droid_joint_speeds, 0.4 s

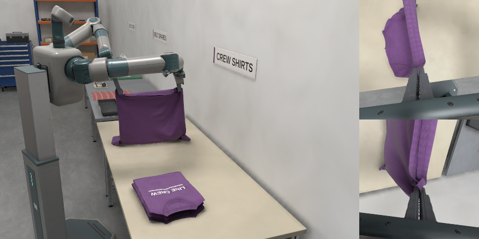R joints 98 38 -106 86 -87 42 -102, 799 -152 1194, 45 41 -79, 33 75 58, 4. L joints 117 17 -111 138 -100 64 99, 433 13 1198, 27 -12 -96, -40 -92 0, 3. Torso joints 903. Base. Camera -696 -1799 1750, 64 70 -33, 74 -67 1

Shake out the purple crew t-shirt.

[0.10, 0.00, 0.06, -0.02, 0.12, 0.13, -0.05, 0.96, 0.15, 0.05, 0.11, -0.03, 0.26, 0.01, -0.15, 0.96, -0.078, 0.000, 0.000, 0.000]
